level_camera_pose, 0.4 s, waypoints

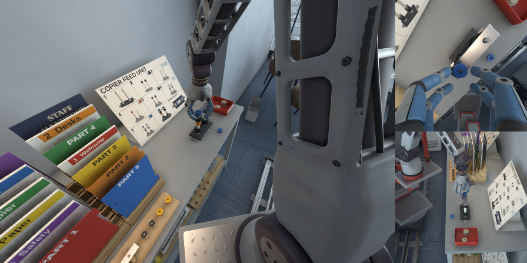R 8 419 494, 0 100 1, 98 0 19, 34, tips 18 -25 147, 18 25 147, -18 25 146, -18 -24 146. Head -9 47. Camera 574, 0 73 68, 100 0 0
R502605374500600501598500519034t500500500i500500500m500500500r500500500 E500500

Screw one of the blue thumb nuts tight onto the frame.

R505605376500600501540500592034i500501500r500501500 E499500
